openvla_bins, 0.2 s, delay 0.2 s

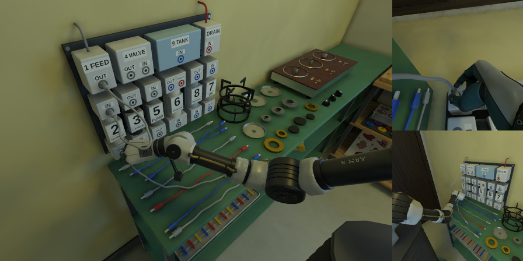R -243 97 760, -64 14 76, -75 12 -65, 8, tips 18 30 124, 16 61 125, 6 45 63, -10 43 56, -22 42 51. Base. Camera 1481, 1 -74 -67

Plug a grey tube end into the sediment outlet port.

129 128 128 128 128 128 29 127 128 128 128 128 128 128 128 131 128 127 131 128 127 131 128 128 128
